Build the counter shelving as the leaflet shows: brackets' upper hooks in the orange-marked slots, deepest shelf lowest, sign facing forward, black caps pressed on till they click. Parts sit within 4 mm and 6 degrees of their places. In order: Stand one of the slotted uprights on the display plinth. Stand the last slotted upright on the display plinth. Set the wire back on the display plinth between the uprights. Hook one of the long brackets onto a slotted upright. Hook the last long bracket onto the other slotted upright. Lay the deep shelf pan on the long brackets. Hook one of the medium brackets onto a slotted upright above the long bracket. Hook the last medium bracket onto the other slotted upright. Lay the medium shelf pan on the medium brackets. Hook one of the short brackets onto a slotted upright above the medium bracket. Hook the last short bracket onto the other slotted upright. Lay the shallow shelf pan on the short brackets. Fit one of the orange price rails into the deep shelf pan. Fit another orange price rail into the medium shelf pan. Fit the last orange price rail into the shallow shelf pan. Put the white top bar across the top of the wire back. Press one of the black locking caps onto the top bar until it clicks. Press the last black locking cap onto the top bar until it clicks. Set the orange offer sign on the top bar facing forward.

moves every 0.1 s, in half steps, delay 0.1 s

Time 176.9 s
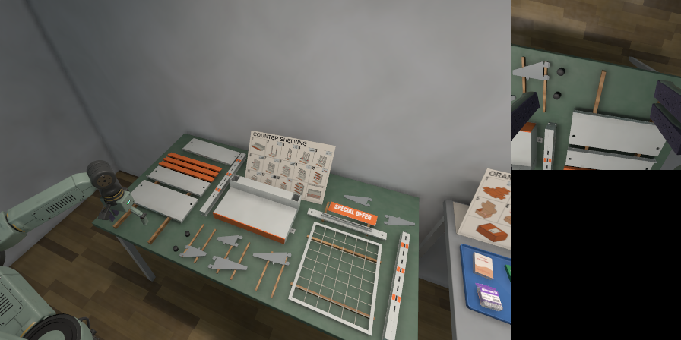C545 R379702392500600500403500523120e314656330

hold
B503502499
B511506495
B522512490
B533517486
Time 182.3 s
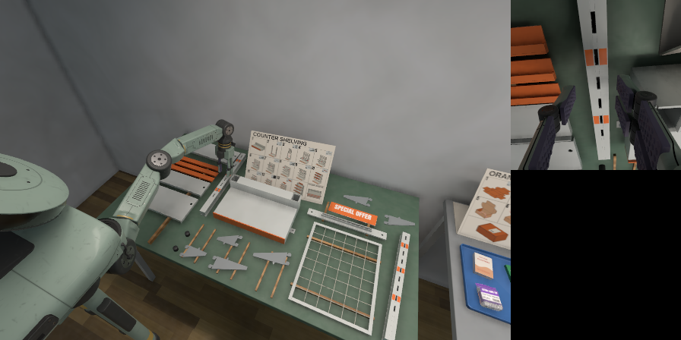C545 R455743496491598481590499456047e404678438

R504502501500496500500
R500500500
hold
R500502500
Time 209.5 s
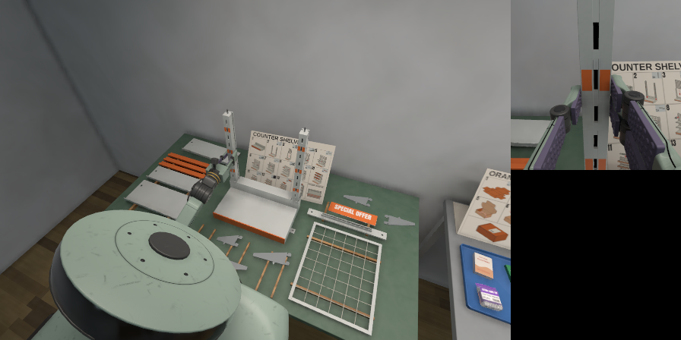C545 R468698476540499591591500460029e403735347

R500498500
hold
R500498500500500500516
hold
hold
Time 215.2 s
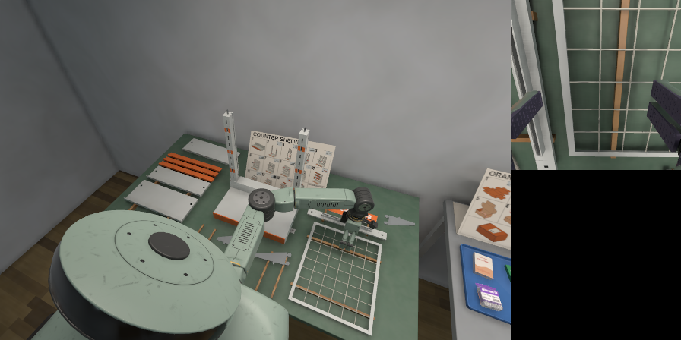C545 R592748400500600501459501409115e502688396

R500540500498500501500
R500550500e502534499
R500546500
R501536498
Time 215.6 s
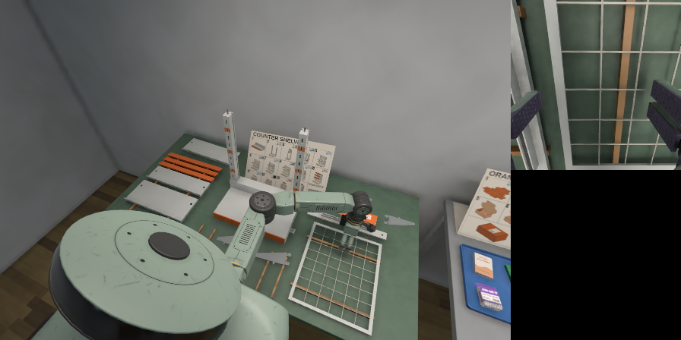C545 R592757400500600499459499409115e502694396

R500526500
R500516500
hold
hold
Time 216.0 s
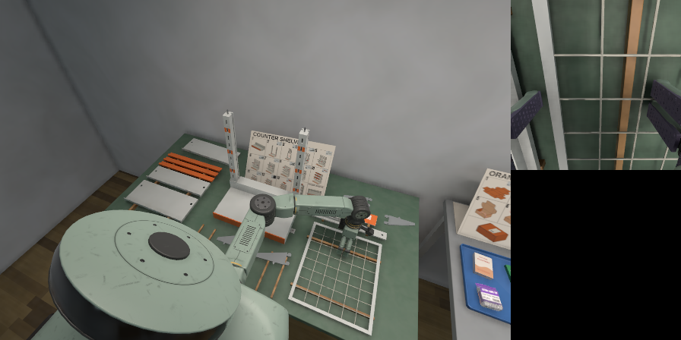C545 R592761400500600500459499409115e502696396

R501500498500500500473
hold
R500500500
hold
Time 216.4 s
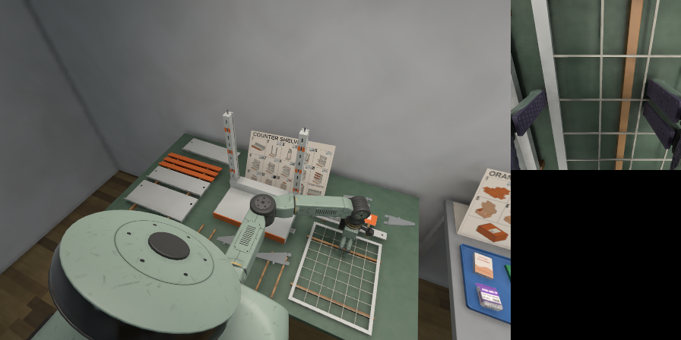C545 R592761399500600500459499409101e502696396

hold
hold
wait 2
R500498500
R500486500
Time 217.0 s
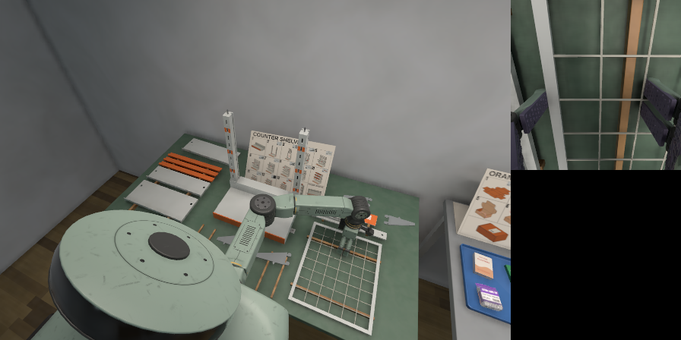C545 R592760400500600500459500409101e502696396

R500470500
R500454500
R500444500
R500452500
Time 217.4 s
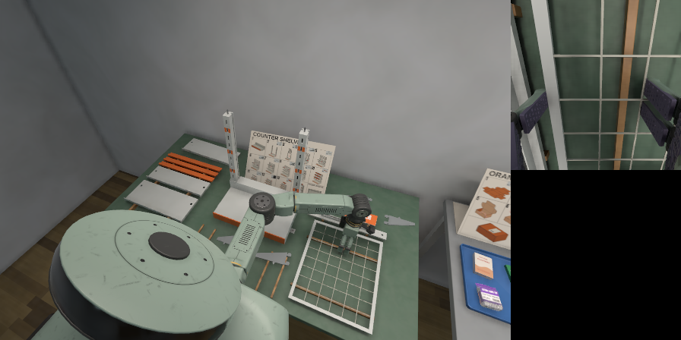C545 R592754400500600501459501409101e502692396

R501462498
R501482498
hold
hold
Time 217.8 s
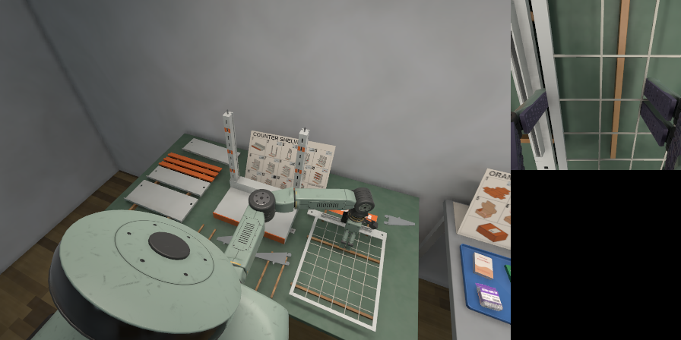C545 R593748399500600501459501409101e502689396

R486476504499500496500
R474450509503500490500
R461422514509500484500
R452406516512502480500
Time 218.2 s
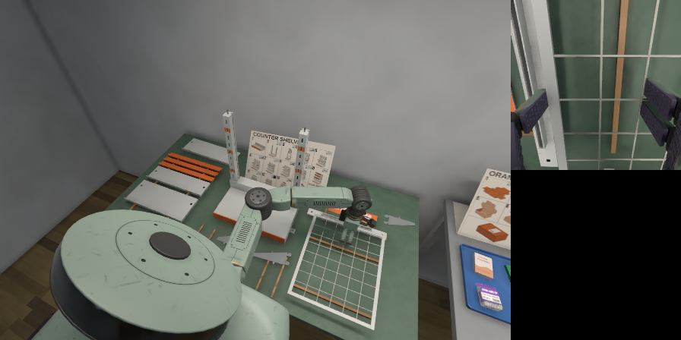C545 R589741401506600504459506409101e493685398

R445392518513502477500
R443388519513502477500e401466505
R442384523515500475500e402468500
R442386523515500477500e408470493
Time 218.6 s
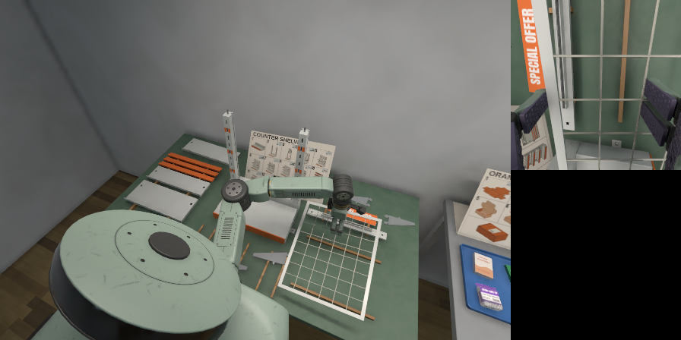C545 R578719405524596516461525411101e472677400

R443384524515498477500e414470488
R443384524516498480500
R443382525516498480500
R443386525516498480500
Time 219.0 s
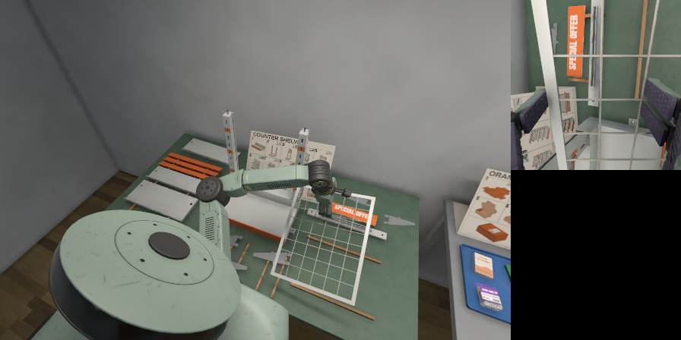C545 R566695410540587529467543416101e454671397

R444386528516494482500
R446384530515492483500
R448384531515492485500
R449386533516492486500e464476480
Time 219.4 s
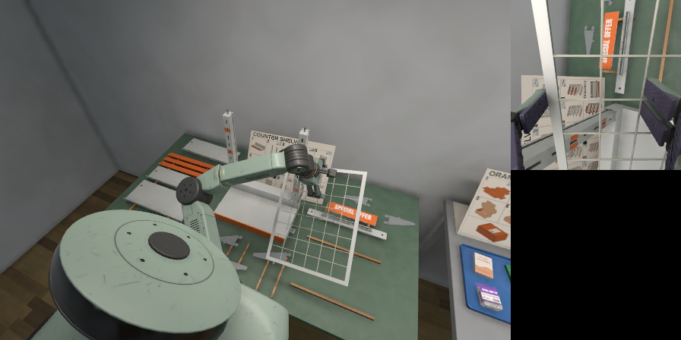C545 R554671416549577540477557421101e443665392

R446382537520492489500e469474479
R448384537521492491500
R447384539523494492500
R450386538523494492500
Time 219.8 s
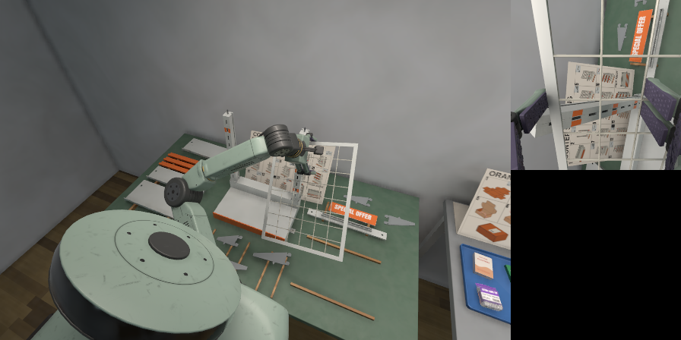C545 R543647423553566554485570430101e437658387

R447386539525494492500
R447384539527496493500
R447382539529496494500
R449384540527496493500e492482485
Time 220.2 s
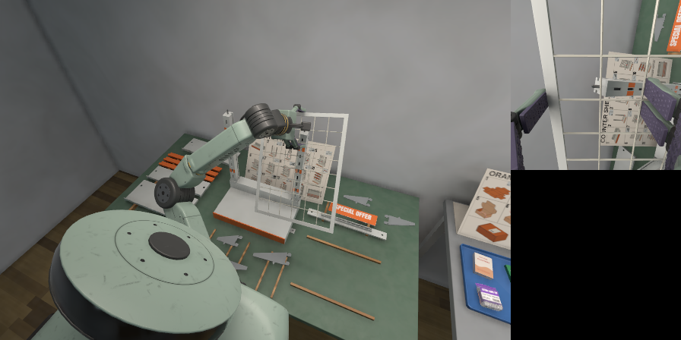C545 R532623432554551567490583444101e433652382

R447382539529496494500
R449384540529498494500
R447382539531498494500
R447382539531498494500
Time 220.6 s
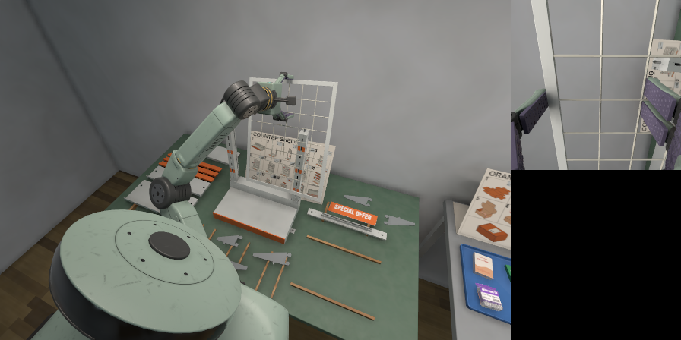C545 R521598440555534576494593463101e433647379

R450386538531498494500
R450384538531498494500
R450390536528496496500e518482495
R455398535526498495500e523482498
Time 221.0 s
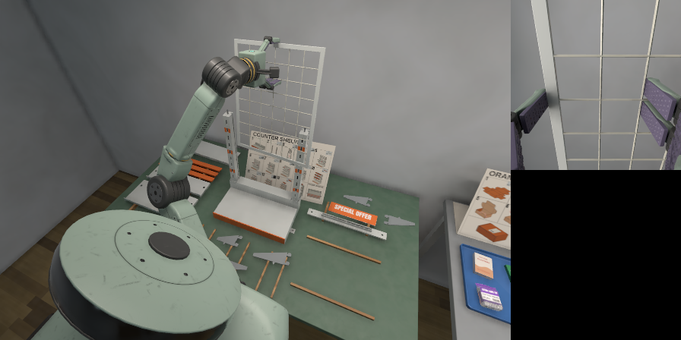C545 R510574449555515582497599485101e436642377

R471428537522498496500
R486456542516498496500
R502486538509498498500
R509502527
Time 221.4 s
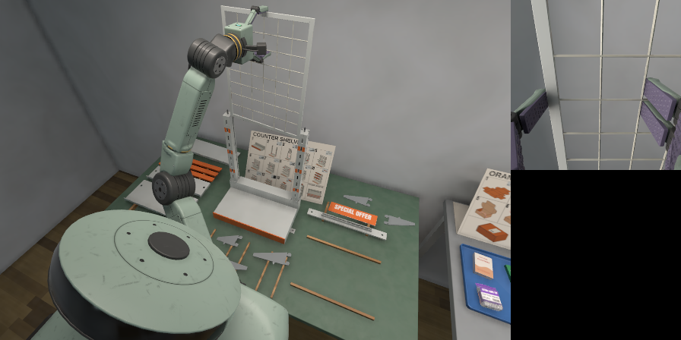C545 R505561457554502584499600498101e440640378

R507506512
hold
hold
hold
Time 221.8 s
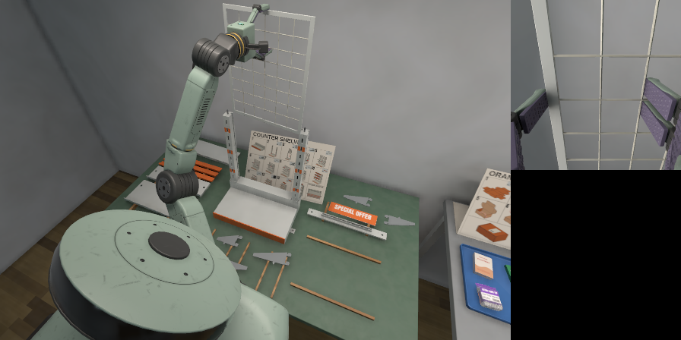C545 R506562460554501584499600499101e441640378

R500498500501500498500
hold
R500508500
R500524500502502499500
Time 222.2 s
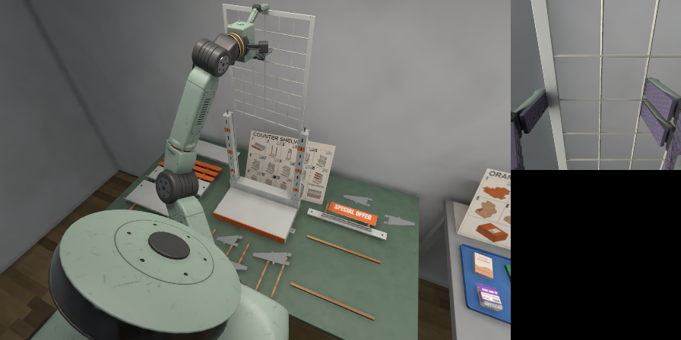C545 R506562460554501584500600499101e440641378

R498528501
R490516506
R487502503499498502500
R487496496500496500500
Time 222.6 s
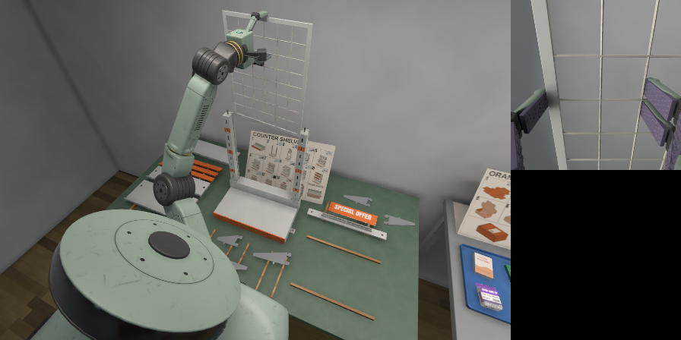C545 R505566460554500584500600500101e437645379

R488498499500496500500
R488500507501500502500
R492502514
R498500516
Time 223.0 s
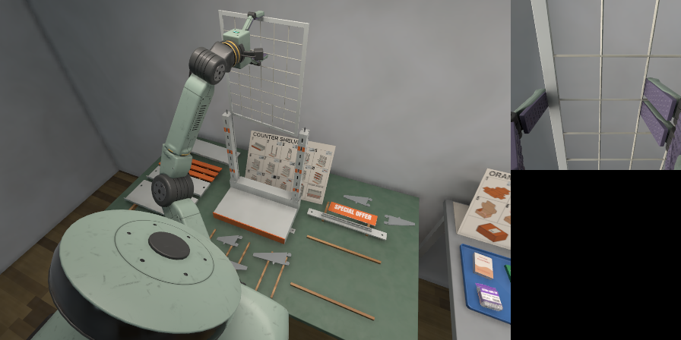C545 R502566461554500584501600499101e436645379

R506498516503494503500
R509498519503488503500
R517498513503486503500e518494503
R522498502504488501500e523502513
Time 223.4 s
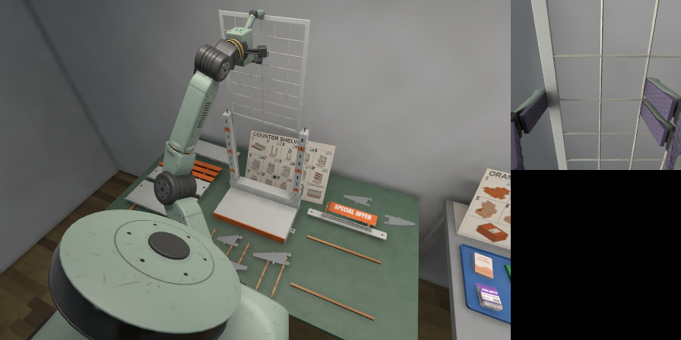C545 R504566465547501588500600499101e439642379

R524498496504490501500e523504513
R515496500502492499500
R509496505501492496500
R504498507499492496500e515500506
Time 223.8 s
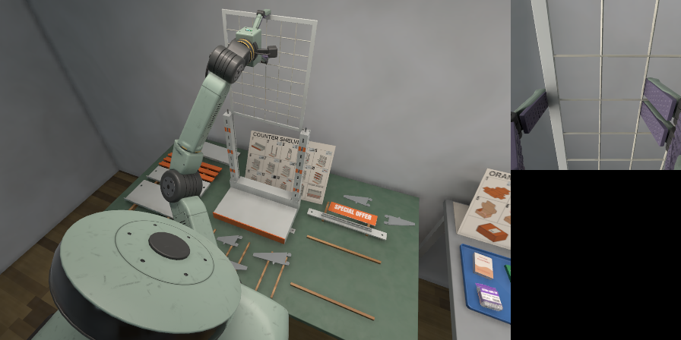C545 R508566465541500591499600500101e443642381

R501502504501496498500
R494506498502502499500e500520515
R488506497e496522513
hold
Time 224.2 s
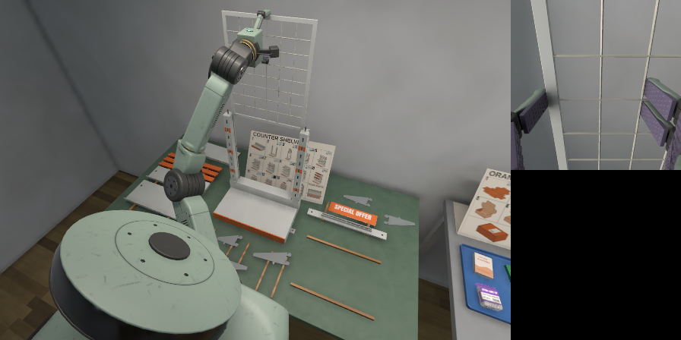C545 R507567465541500591500600500101e444645383

hold
hold
hold
R500516500
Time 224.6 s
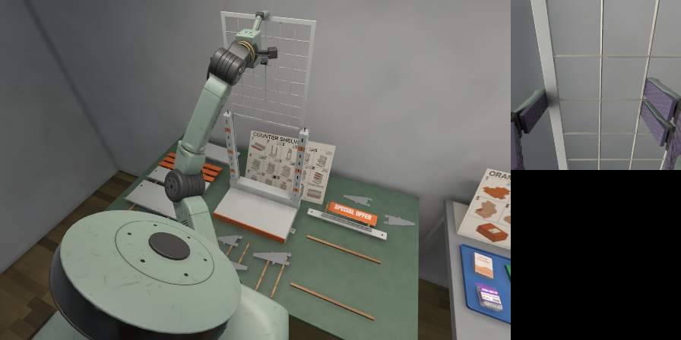C545 R507567465541500591500600500101e444645383

R501534498
R500546500500500500500
R500546500
R500554500
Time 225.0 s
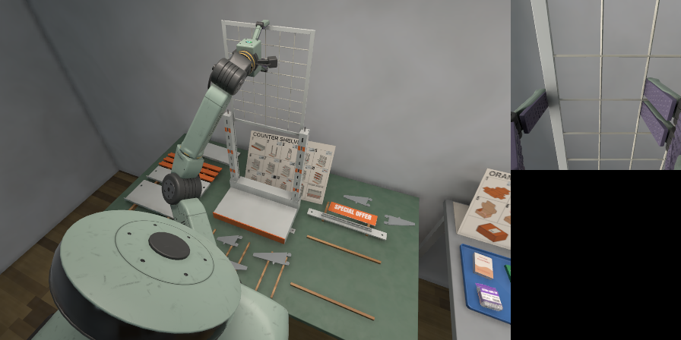C545 R507576465540499591500600501101e439652385

R500564500
R499580502e470560512
R499592502e470572512
R499598502e470578510
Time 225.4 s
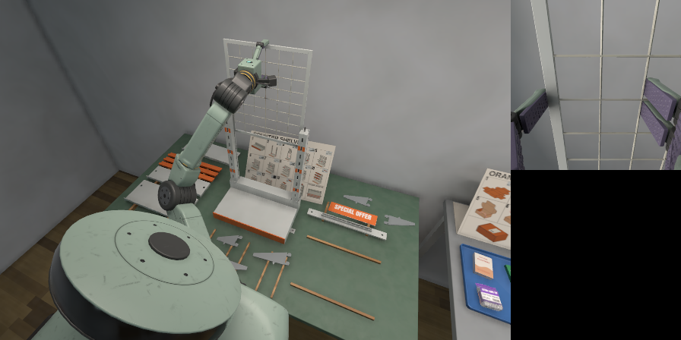C545 R507592465540499592500600501101e432665387

R500598500
R502598501
R502596501
R502598501
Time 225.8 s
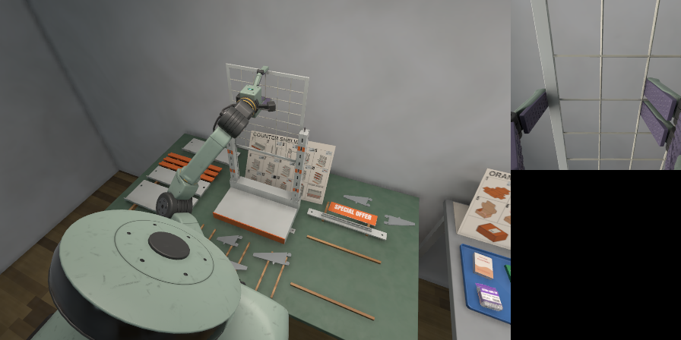C545 R507613465540499592500600501101e426681387

R499598502
R499596502
R500596500
R500598500
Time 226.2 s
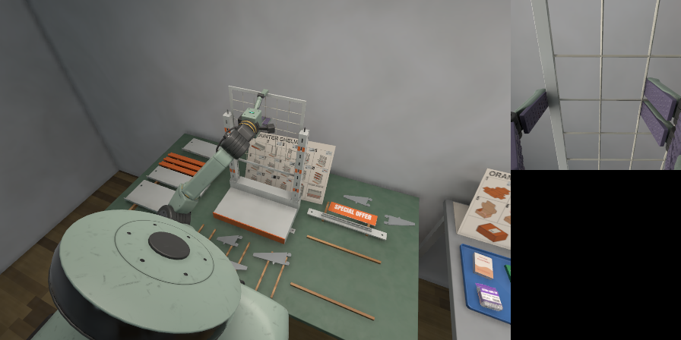C545 R507634465540499591500600501101e422697385

R500596500
R500586500
R500574500
R500556500
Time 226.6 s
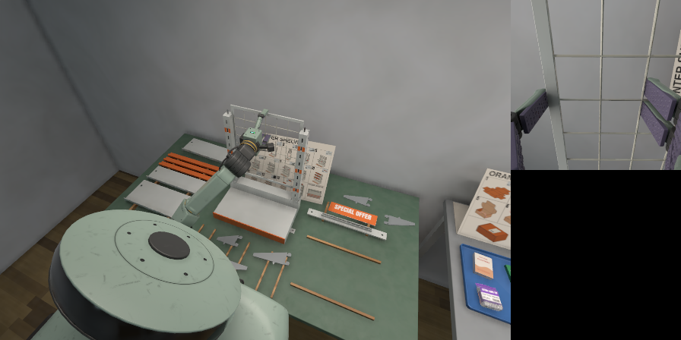C545 R507652465540499591500600501101e421713380

R500538500
R500524500
R500520500
R500510500498500499500
